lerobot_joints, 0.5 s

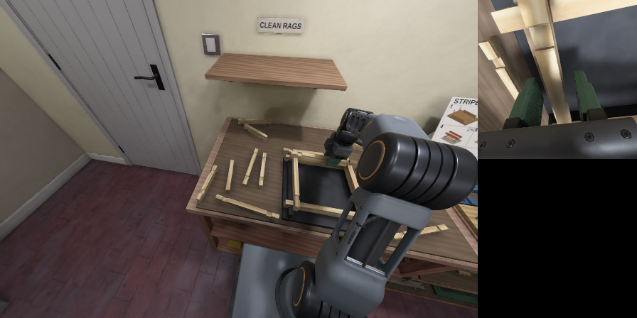R joints 13 23 92 0 64 -103, 526 -104 909, 0 0 -100, -100 0 0, 41. Torso joints 372. Base. Camera 17 182 1398, 66 13 -74, 20 -98 0
{"j1.pos": 12.7, "j2.pos": 23.5, "j3.pos": 92.0, "j4.pos": 0.3, "j5.pos": 64.3, "j6.pos": -102.6, "grip.pos": 44, "t1.pos": 371.9, "forward.pos": 0.0, "left.pos": 0.0, "turn_left.pos": 0.0}

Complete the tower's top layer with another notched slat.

{"j1.pos": 15.3, "j2.pos": 19.8, "j3.pos": 89.1, "j4.pos": 0.2, "j5.pos": 70.8, "j6.pos": -90.7, "grip.pos": 44, "t1.pos": 371.9, "forward.pos": -0.1, "left.pos": 0.0, "turn_left.pos": 0.0}
